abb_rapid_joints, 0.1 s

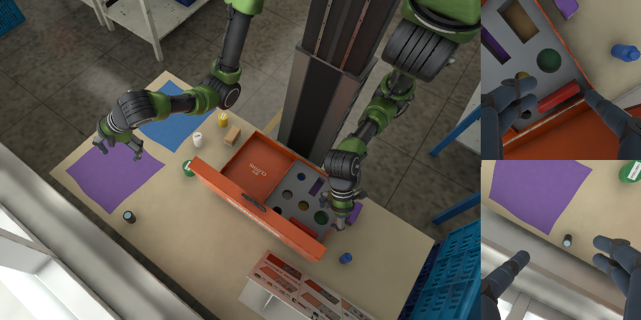R joints 4 14 116 -35 -92 -140, 566 -328 1096, 14 -10 -99, -55 82 -16, 73, tips 0 -46 145, 12 45 146, -12 45 146. L joints -1 -34 137 -30 -77 -129, 291 272 951, 0 0 -100, 65 76 0, 55, tips 0 37 146, 12 -35 146, -12 -35 147. Torso joints 725. Base. Camera 732 235 1964, -37 -27 -89, -60 80 1
T_ROB_R: MoveAbsJ [3.8,14.2,116.1,-34.6,-92.1,-140.3], vmax, fine, tool0;
T_ROB_R: g_MoveTo 73.5;
T_ROB_R: Set_thumb [0.0,-45.6,145.4];
T_ROB_R: Set_index [11.5,45.0,146.1];
T_ROB_R: Set_middle [-11.5,45.0,146.1];
T_ROB_L: MoveAbsJ [-0.9,-34.0,136.9,-30.5,-76.8,-129.4], vmax, fine, tool0;
T_ROB_L: g_MoveTo 54.8;
T_ROB_L: Set_thumb [0.0,36.7,145.6];
T_ROB_L: Set_index [11.5,-35.3,146.5];
T_ROB_L: Set_middle [-11.5,-35.2,146.7];
Set_torso [724.9];
Set_base [0.0,0.0,0.0];

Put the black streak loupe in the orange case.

T_ROB_R: MoveAbsJ [4.0,17.1,103.2,-29.3,-84.8,-140.5], vmax, fine, tool0;
T_ROB_R: g_MoveTo 65.7;
T_ROB_R: Set_thumb [0.0,-41.6,145.4];
T_ROB_R: Set_index [11.5,41.5,146.1];
T_ROB_R: Set_middle [-11.5,41.5,146.1];
T_ROB_L: g_MoveTo 55.4;
T_ROB_L: Set_thumb [0.0,36.9,145.6];
T_ROB_L: Set_middle [-11.5,-35.5,146.7];
Set_base [0.2,-0.2,0.0];
